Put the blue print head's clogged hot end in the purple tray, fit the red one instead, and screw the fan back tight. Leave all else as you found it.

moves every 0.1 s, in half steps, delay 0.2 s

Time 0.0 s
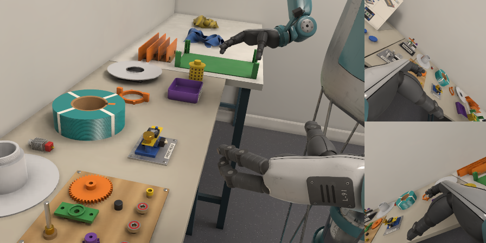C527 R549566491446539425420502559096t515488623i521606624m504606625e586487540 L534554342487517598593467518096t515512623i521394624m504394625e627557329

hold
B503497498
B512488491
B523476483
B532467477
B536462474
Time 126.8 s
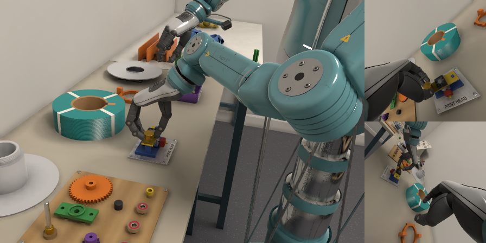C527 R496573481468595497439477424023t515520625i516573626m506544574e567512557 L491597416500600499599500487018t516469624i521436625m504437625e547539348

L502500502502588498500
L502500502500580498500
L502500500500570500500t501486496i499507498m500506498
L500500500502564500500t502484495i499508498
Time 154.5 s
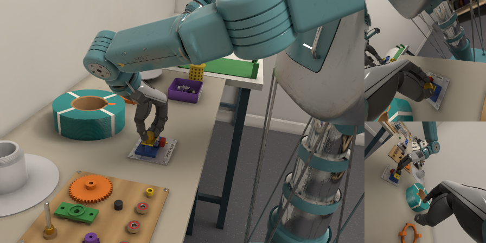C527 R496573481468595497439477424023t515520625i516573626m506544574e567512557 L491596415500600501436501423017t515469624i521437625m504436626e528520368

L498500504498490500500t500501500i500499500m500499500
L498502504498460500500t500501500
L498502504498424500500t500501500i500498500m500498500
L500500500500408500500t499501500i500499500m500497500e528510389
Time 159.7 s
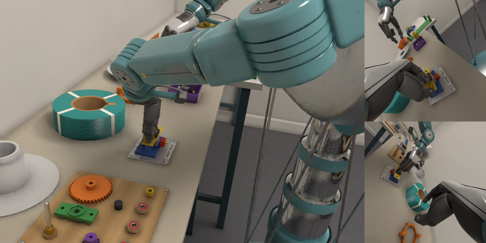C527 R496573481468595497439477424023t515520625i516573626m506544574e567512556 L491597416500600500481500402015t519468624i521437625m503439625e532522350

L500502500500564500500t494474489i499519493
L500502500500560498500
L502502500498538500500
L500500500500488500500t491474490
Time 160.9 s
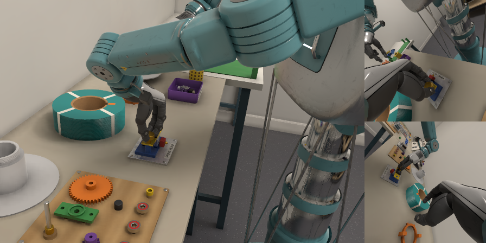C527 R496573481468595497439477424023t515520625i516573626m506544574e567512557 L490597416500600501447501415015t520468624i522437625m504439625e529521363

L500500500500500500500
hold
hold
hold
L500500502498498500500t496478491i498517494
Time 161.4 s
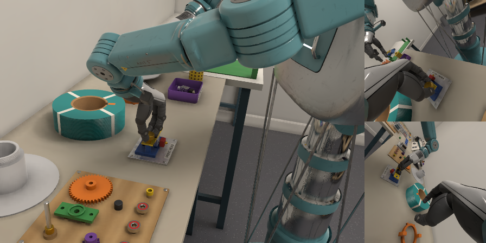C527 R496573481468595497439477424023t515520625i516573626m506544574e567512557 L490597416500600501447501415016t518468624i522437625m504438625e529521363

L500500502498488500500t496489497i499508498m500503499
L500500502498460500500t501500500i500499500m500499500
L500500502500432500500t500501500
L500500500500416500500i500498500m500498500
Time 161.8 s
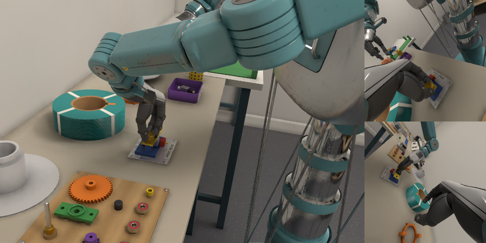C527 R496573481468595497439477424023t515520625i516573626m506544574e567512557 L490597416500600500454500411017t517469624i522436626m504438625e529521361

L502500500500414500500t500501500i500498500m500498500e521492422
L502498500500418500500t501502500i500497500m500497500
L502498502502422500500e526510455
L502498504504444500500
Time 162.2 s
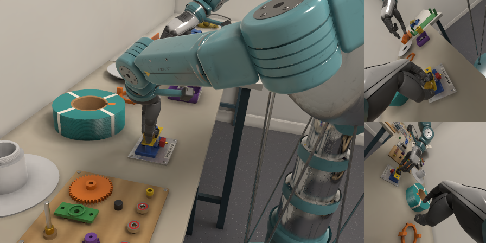C527 R496573481468595497439477424023t515520625i516573626m506544574e567512557 L490597416500600498511498401022t517472624i522434626m504435625e534522345

L500500502502474500500t499501500i500500499m500499500
Li500501500
Lt498500500i499501500
hold
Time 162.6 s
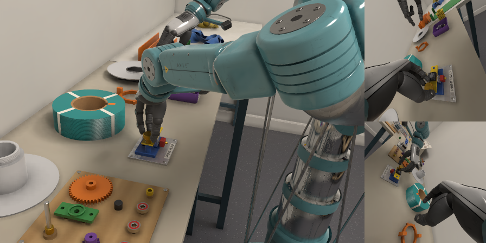C527 R496573481468595497439477424023t515520625i516573626m506544574e567512557 L491596416500600500542500409025t517473624i522432625m504434625e538524339

Lt499496500i499503500m500504500
L500502500500502500500t499495500i500505500m500505500
L500504500500504500500t499495500i500505500m500505500
L500504500500508500500t500501500i500505500m500505500
L500504498500516500500t500492498i500504499m500502499
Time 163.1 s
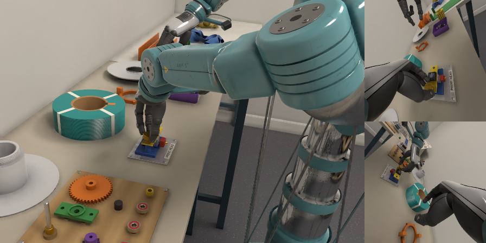C527 R496573481468595497439477424023t515520625i516573626m506544574e567512557 L491596416500600500541500409021t516472625i521435626m504436625e538524339

L500504498500534500500t502480493i499510496m500505497
L500504498500550500500t502470488i499516493m501507496
L500502500500558500500i499517493m501508497
L500502500500560500500i499519493m501508497
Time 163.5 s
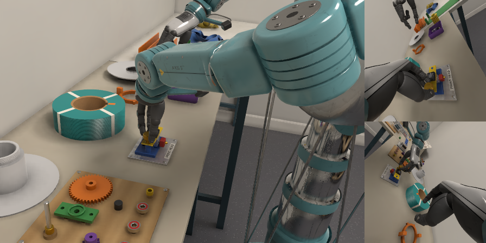C527 R496573481468595497439477424023t515520625i516573626m506544574e567512557 L491597416500600500529500404018t517470624i521437625m504438625e537523340

L502502500500560500500t497474490
L502502500500560500500t495474490
L502502500500562500500t493475490
L502502500498562500500
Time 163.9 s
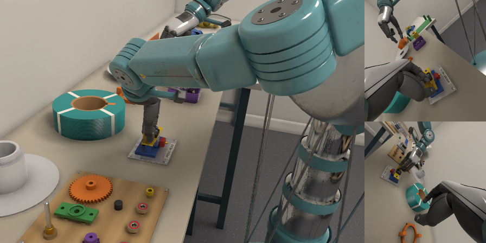C527 R496573481468595497439477424023t515520625i516573626m506544574e567512557 L490597416500600500487500401015t522468624i520436625m504440624e534524348

L500502500498562500500t490476490
L498502498498554500500
L496500500500532500500t488477491m501508497
hold
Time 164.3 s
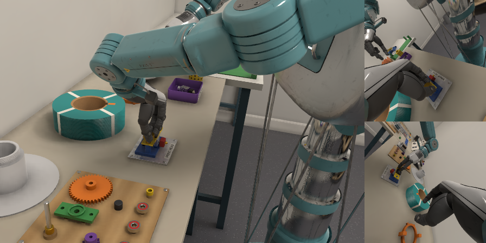C527 R496573481468595498439477424023t515520625i516573626m506544574e567512557 L491597416500600500446500416012t524466623i520439625m504439625e530522363

Lt486478491i500515494m501509496
hold
L498500500500500500500t485479490
hold
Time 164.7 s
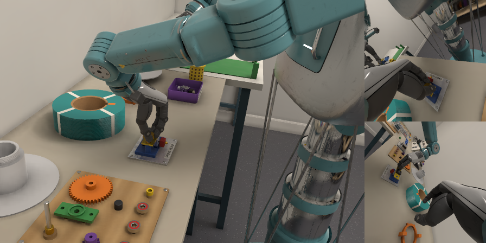C527 R496573481468595497439477424023t515520625i516573626m506544574e567512557 L491597416501600501435501424010t524465623i521440624m504439625e529521370

L496500504t486479491i499510496m501512495
hold
hold
L491500507498494504500t493489496i499504498m500507497
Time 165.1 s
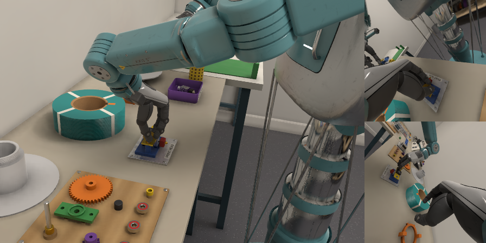C527 R496572481468595497439477424023t515520625i516573626m506544574e567512557 L492597415502600501435502424008t520464623i521445623m504437625e529521369

L489498507498482504500t500500499i500499500m499500500
L489498507498454504500t500501500m500499500
L489498507500424504500t499501500i500499500m500499500
L490496505500406504500t498501500i500499500m501498500
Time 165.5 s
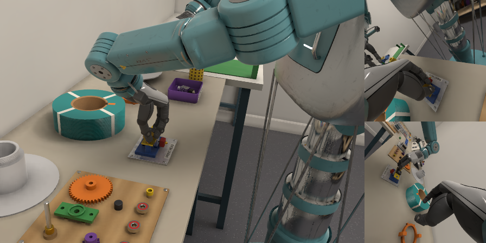C527 R496572481468595497439477424023t515520625i516573626m506544574e567512557 L492597415501600500439500421010t521465623i521443623m503436625e529522366

L492496503500402502500t498501499i500499499m500497500e529502405
L494498501500404502500t499501499m500497500e525496425
L496498502502410502500i499501499m500499500e537518446
L496496502504430502500i499502499e541534468
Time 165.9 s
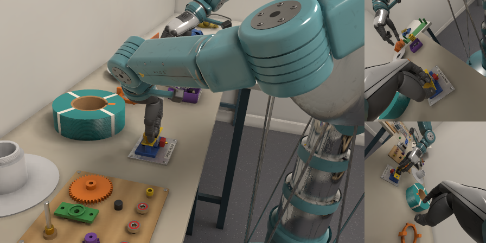C527 R496573481468595497439477424023t515520625i516573626m506544574e567512557 L491597416500600498494498400018t520470624i522439624m504434625e535524347

L496496500504464502500t500499500i499503499
Lt500498500
Li499504499
hold
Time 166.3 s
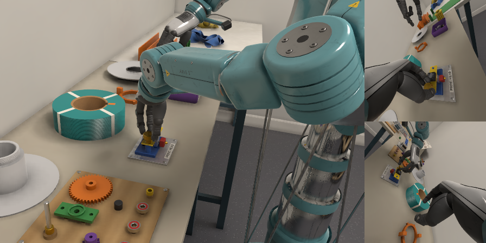C527 R496573481468595497439477424023t515520625i516573626m506544574e567512557 L491597416501600500541499409020t520471623i522438624m504433625e541529340

Lt495503501i499495502m500503500
L498502498i499494502m500505500
L498504498500504500500i500495501m500505500
L500504500500508500500m500505500
L502502502500512500500t499501500m500505500
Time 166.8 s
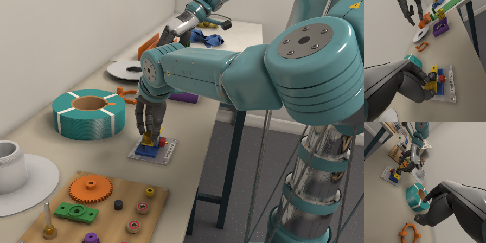C527 R496573481468595497439477424023t515520625i516573626m506544574e567512557 L491596416500600500541500409023t517473624i521434625m504435625e541529339

L502502502500530500500t500495499i500501500m500501499
L502502500500548500500t501484496i500507498m500504497
L502502500500558500500t502475492i499514496m501507496
L502500500500560500500t502477492i499514496m501508497
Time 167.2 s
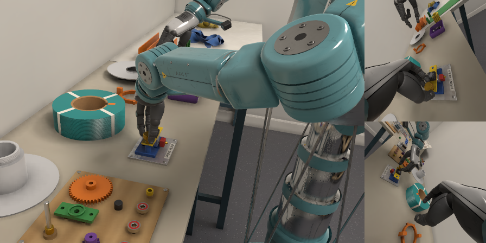C527 R496573481468595497439477424023t515520625i516573626m506544574e567512557 L490597416500600500531500405021t515473624i521434625m504439626e540528341

L502500502500560500500t501476491i499516495m501509497
L504500502500560500500t498477491
L504500502500562500500i500517494
L506500501498560500500t494477491m501506497
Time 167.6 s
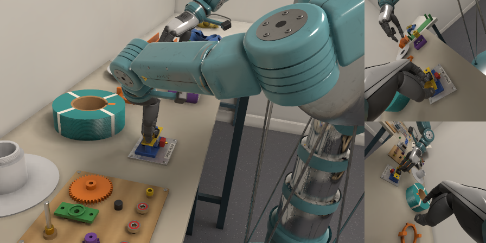C527 R495573481468595497439477424023t515520625i516573626m506544574e567512557 L490597416500600500489500401016t520469624i520435625m504441624e535527348

L506500501498546500500
L506500499498530498500t491477491m501504498
L506500497498524498500
L506500497498522500500t489477491
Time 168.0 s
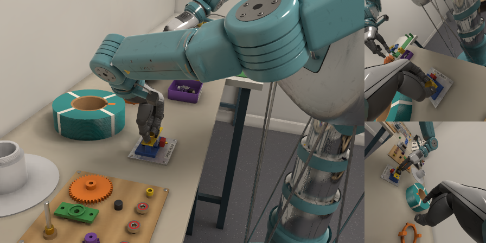C527 R495573481468595497439477424023t515520625i516573626m506544574e567512557 L490597416499600500453500412014t524468623i520435625m504443624e531524361

L500500500500498500500
Lt487477491
hold
hold
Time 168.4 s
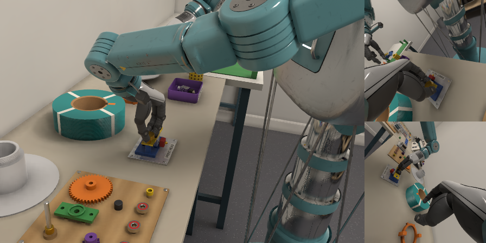C527 R495573481468595497439477424023t515520625i516573626m506544574e567512557 L490597416500600501445501417014t524468623i520436625m504442624e530523365

Lt486477490
Lt488480492i500514495
Lt495492497i500506498m500502499
L502500500500500500500t501500500i500499500m500499500
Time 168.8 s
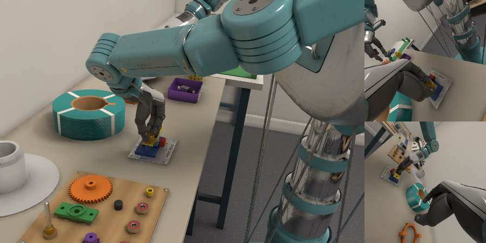C527 R496573481468595497439477424023t515520625i516573626m506544574e567512557 L490597416500600501447501415015t522468623i520436625m504442624e530524364

L502498500t501501500
L502496500500502500500t500501500i500498500m500498500
L500490500t499501500i500498500m500498500
L500480500t499504500i500496500m500495500
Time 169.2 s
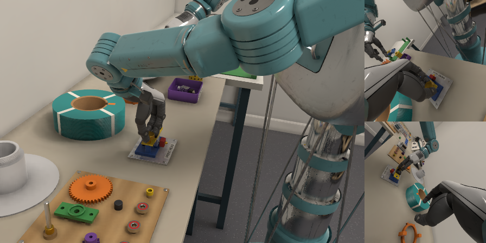C527 R496573481468595497439477424023t515520625i516573626m506544574e567512557 L490597416500600501447501415019t523471624i520434625m504440625e530524364

L502468498500494502500t495511500i500490500m500485500
L505460491501488506500t494514501i500486501m500483501
L514456481505476512500i501490501
L524454472507464515500t496506500i501497500m501494500
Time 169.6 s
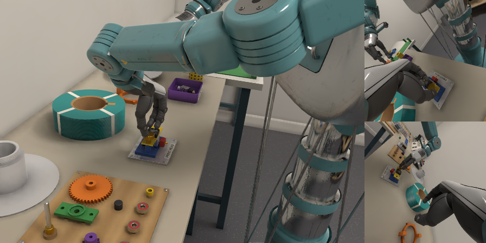C527 R496573481468595497439477424023t515520625i516573626m506544574e567512557 L490592416499600501449500414034t520478624i520427625m503430625e530523360

L531456465512456517500e551494375
L539456460514452519500
L542458456518450518500
L546458456520452518500
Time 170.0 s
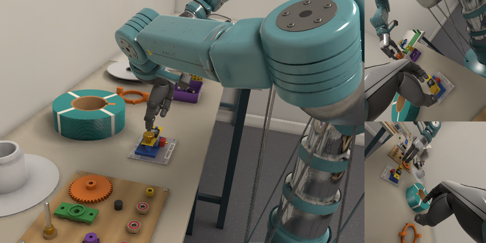C527 R496573481468595497439477424023t515520625i516573626m506544574e567512557 L495582410486599504474500403050t516486624i521421625m504421625e538522337

L542462458520458516500
L533468469515470511500
L520478480509482505500
L509490491504492502500
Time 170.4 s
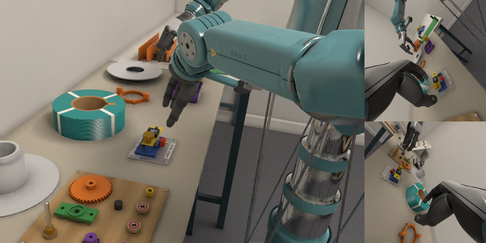C527 R496573481468595497439477424023t515520625i516573626m506544574e567512557 L503574401471595510506512401050t515486624i521421625m504421625e555520316

hold
hold
hold
hold
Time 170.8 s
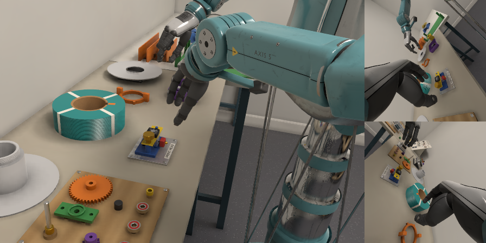C527 R496573481468595497439477424023t515520625i516573626m506544574e567512557 L505572399469594511511515402050t515486624i521421625m504421625e560519311

hold
hold
hold
hold
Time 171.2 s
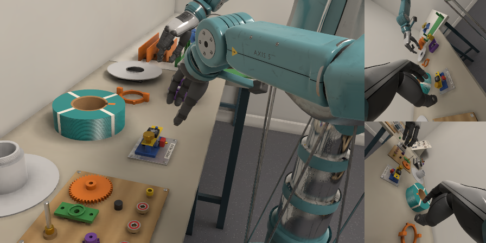C527 R496573481468595497439477424023t515520625i516573626m506544574e567512557 L505572399469595511511515402050t515486624i521421625m504421625e560519311

hold
hold
hold
hold
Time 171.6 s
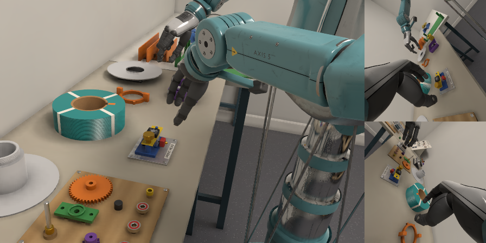C527 R496573481468595497439477424023t515520625i516573626m506544574e567512557 L505572399469595511511515402050t515486624i521421625m504421625e560519311

done
